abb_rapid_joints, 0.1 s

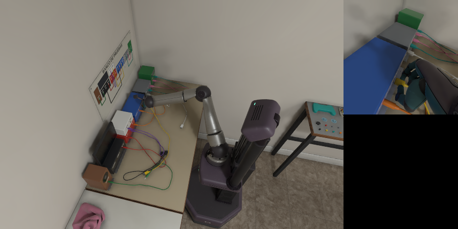R joints 53 49 56 82 -85 60 120, 641 -277 31, 37 4 -93, 5 -100 -3, 3, tips 16 35 106, 18 60 109, 7 45 63, -10 43 56, -22 42 51. Torso joints 509. Base. Camera 191 681 1220, 15 -61 -78, -97 -23 0
MoveAbsJ [53.4,48.6,55.5,82.2,-84.5,60.3,120.1], vmax, fine, tool0;
g_MoveTo 2.8;
Set_thumb [15.9,34.6,106.2];
Set_index [18.0,60.0,108.5];
Set_middle [6.6,44.9,62.8];
Set_ring [-9.8,43.2,56.1];
Set_little [-22.3,41.6,50.6];
Set_torso [509.3];
Set_base [0.0,0.0,0.0];

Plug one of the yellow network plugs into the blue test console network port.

MoveAbsJ [51.5,49.5,55.0,79.9,-84.5,61.4,120.7], vmax, fine, tool0;
g_MoveTo 0.4;
Set_thumb [22.1,62.7,85.4];
Set_index [25.5,30.9,83.4];
Set_middle [6.6,44.9,62.7];
Set_ring [-9.8,43.3,56.0];
Set_little [-22.0,41.6,50.5];
Set_base [0.2,0.0,0.0];
